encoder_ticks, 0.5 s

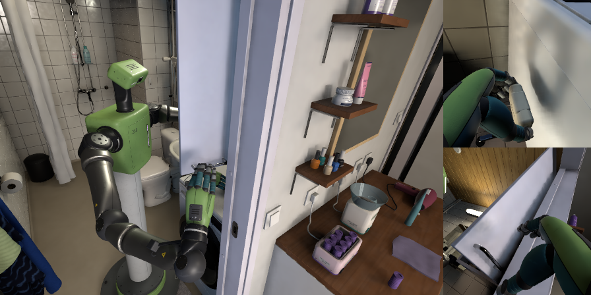R joints 58 45 -16 48 -15 104 111, 539 -382 1279, -4 99 -12, -11 11 99, 96, tips 15 -12 123, 21 104 125, 4 106 125, -12 107 121, -28 104 102. L joints 85 29 -127 119 9 -89 63, 510 151 894, 47 61 -63, -81 58 -4, 75, tips 14 -3 125, 21 -93 126, 4 -94 125, -12 -88 121, -28 -89 109. Camera 694 -925 1695, -17 87 -46, 97 22 6
2713,2555,1861,2591,1880,3226,3308,96,15,-12,123,21,104,125,4,106,125,-12,107,121,-28,104,102,3020,2372,606,3401,2146,1036,2769,75,14,-3,125,21,-93,126,4,-94,125,-12,-88,121,-28,-89,109

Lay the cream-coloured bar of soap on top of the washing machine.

2713,2556,1861,2592,1880,3226,3308,96,15,-13,122,21,106,124,4,106,125,-12,107,121,-29,105,102,2948,2377,622,3355,2088,1050,2758,60,14,-26,124,20,-81,126,5,-85,125,-13,-88,121,-28,-89,109
